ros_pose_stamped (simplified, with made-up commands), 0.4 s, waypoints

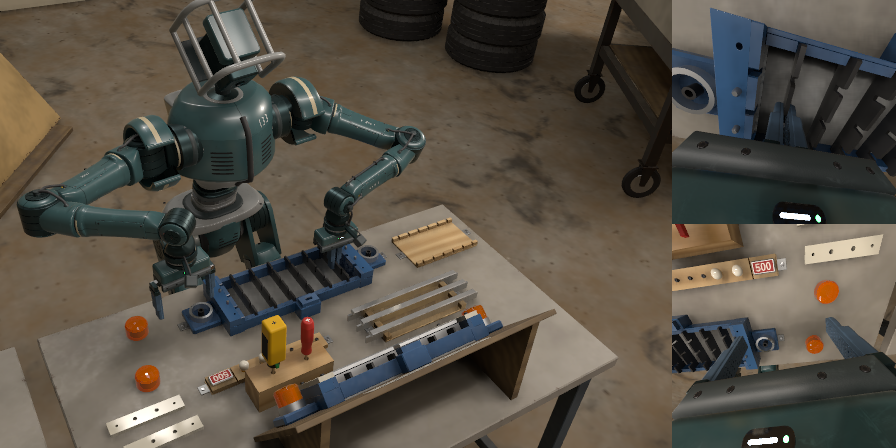R 401 -316 202, 0 1 -100, 0 -100 -1, 110. L 331 155 39, 0 0 -100, -10 -99 0, 4. Base. Camera 1432 -777 1296, -60 51 -61, 60 80 7
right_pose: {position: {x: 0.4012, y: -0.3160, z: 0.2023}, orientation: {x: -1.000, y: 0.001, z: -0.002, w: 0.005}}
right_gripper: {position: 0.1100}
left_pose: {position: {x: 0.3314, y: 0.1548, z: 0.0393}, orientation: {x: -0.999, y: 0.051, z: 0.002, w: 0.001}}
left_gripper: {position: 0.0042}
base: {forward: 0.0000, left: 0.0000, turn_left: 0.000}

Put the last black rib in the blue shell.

right_pose: {position: {x: 0.4011, y: -0.3158, z: 0.2021}, orientation: {x: -1.000, y: 0.001, z: -0.002, w: 0.005}}
left_pose: {position: {x: 0.3314, y: 0.1555, z: 0.0362}, orientation: {x: -0.999, y: 0.051, z: 0.000, w: 0.001}}
left_gripper: {position: 0.0002}
base: {forward: -0.0002, left: 0.0000, turn_left: 0.000}
